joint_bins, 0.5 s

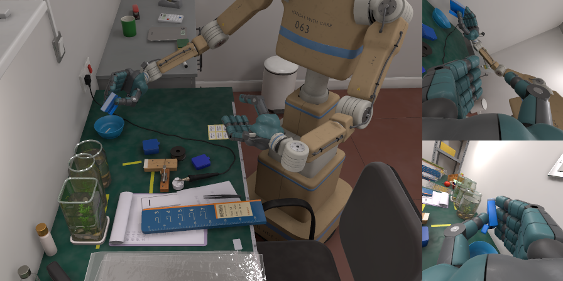R joints 18 38 49 -22 42 121, 700 -503 183, 96 27 10, 20 -87 45, 12, tips 0 -21 178, 43 16 183, 14 16 183, -14 16 183, -43 16 183. L joints 36 11 62 105 -98 74, 536 0 277, -23 -97 2, -36 11 93, 56, tips 0 42 181, 43 -39 183, 14 -39 183, -14 -39 183, -43 -39 183. Torso joints 541. Camera 1411 663 1075, -56 -51 -65, -68 74 0

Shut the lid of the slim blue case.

144 134 100 97 197 66 0 128 127 128 128 128 128 128 128 127 128 127 127 128 128 128 158 128 101 95 122 35 91 128 128 128 128 128 128 128 128 128 128 128 128 128 128 128 128
